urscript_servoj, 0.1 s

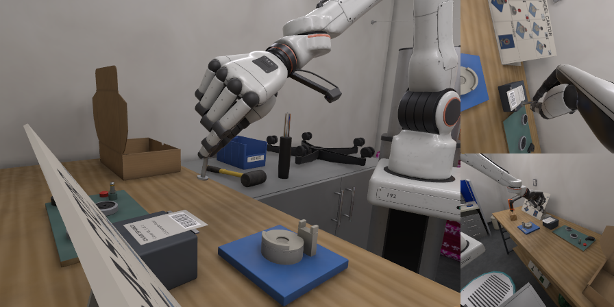R joints 33 6 119 -78 -11 34, 614 -328 196, 24 -54 -80, 97 21 14, 0, tips 21 57 176, 23 81 178, 9 64 89, -14 61 80, -31 59 72. Torso joints 521. Base. Camera 1014 -46 291, -84 -51 -21, -52 85 3
servoj([0.5696, 0.1109, 2.0841, -1.3683, -0.1883, 0.5853])
rq_move(255)
set_thumb([0.021, 0.057, 0.176])
set_index([0.023, 0.081, 0.178])
set_middle([0.009, 0.064, 0.089])
set_ring([-0.014, 0.061, 0.080])
set_little([-0.031, 0.059, 0.072])
set_torso([0.521])
set_base([0.000, 0.000, 0.0000])

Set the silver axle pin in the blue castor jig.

servoj([0.5639, 0.0640, 2.1553, -1.5369, -0.3198, 0.7383])
set_thumb([0.022, 0.066, 0.173])
set_index([0.025, 0.071, 0.175])
set_ring([-0.015, 0.060, 0.080])
set_base([0.000, 0.000, -0.0001])
